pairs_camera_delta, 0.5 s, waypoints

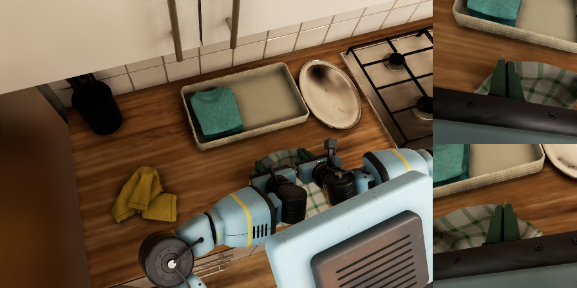R 252 26 983, -21 -39 90, 96 -25 12, 2. L 126 61 965, -23 -38 90, 95 -27 13, 2. Base. Camera 1944, 1 -42 -91

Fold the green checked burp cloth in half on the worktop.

R: position x=-3 y=-9 z=+4 rotation rx=+0.2 ry=-0.4 rz=+0.2 grip=-1 | L: position x=-3 y=-9 z=+4 rotation rx=+0.3 ry=+0.0 rz=+0.0 grip=-2 | base forward=+0 left=+0 turn_left=+0.0
